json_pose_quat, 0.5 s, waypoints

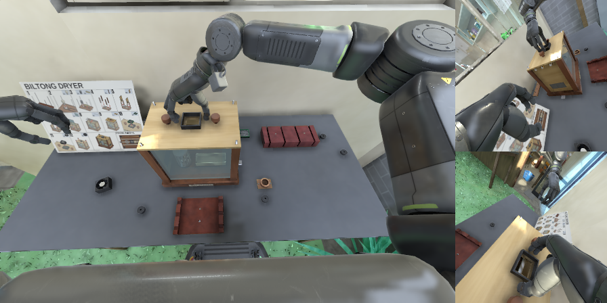R 431 93 279, 2 0 -100, 0 100 0, 70, tips 15 4 124, 24 89 125, 6 89 125, -10 40 65, -21 39 60. L 379 449 278, 12 -17 -98, -56 80 -20, 40, tips 15 -19 124, 24 -74 126, 6 -74 125, -10 -40 66, -22 -39 60. Base. Head -2 54. Camera 89 1 616, 55 -2 -84, -3 -100 0
{"right": {"position": [0.431, 0.093, 0.279], "rotation": [0.008, 0.001, 1.000, 0.000], "gripper": 0.070, "thumb": [0.015, 0.004, 0.124], "index": [0.024, 0.089, 0.125], "middle": [0.006, 0.089, 0.125], "ring": [-0.010, 0.040, 0.065], "little": [-0.021, 0.039, 0.060]}, "left": {"position": [0.379, 0.449, 0.278], "rotation": [0.031, -0.300, 0.948, -0.098], "gripper": 0.040, "thumb": [0.015, -0.019, 0.124], "index": [0.024, -0.074, 0.126], "middle": [0.006, -0.074, 0.125], "ring": [-0.010, -0.040, 0.066], "little": [-0.022, -0.039, 0.060]}, "base": [0.000, 0.000, 0.000], "head": [-0.034, 0.941]}

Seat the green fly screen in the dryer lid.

{"right": {"position": [0.462, 0.053, 0.307], "gripper": 0.061, "thumb": [0.015, 0.010, 0.124], "index": [0.024, 0.085, 0.125], "middle": [0.006, 0.085, 0.125], "ring": [-0.011, 0.040, 0.066], "little": [-0.021, 0.039, 0.059]}, "left": {"rotation": [0.032, -0.300, 0.948, -0.098], "thumb": [0.015, -0.020, 0.124], "little": [-0.021, -0.039, 0.060]}, "head": [-0.035, 0.941]}
